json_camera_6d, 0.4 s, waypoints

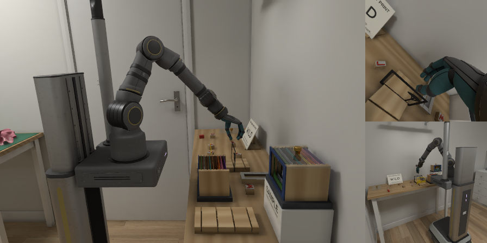R 232 70 1106, 10 97 23, 99 -8 -10, 18, tips 13 23 104, 20 54 105, 6 54 105. Base. Camera 1296, -5 -97 -24
{"arm": {"position": [0.232, 0.070, 1.106], "rotation": [0.073, -0.242, 0.967, 0.992, -0.080, -0.095], "gripper": 0.018, "thumb": [0.013, 0.023, 0.104], "index": [0.020, 0.054, 0.105], "middle": [0.006, 0.054, 0.105]}, "base": [0.000, 0.000, 0.000]}

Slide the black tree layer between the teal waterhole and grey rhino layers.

{"arm": {"position": [0.231, 0.094, 1.114], "rotation": [0.072, -0.244, 0.967, 0.992, -0.082, -0.095], "gripper": 0.019, "thumb": [0.013, 0.024, 0.104], "index": [0.020, 0.055, 0.105], "middle": [0.006, 0.054, 0.105]}, "base": [0.000, 0.000, 0.000]}
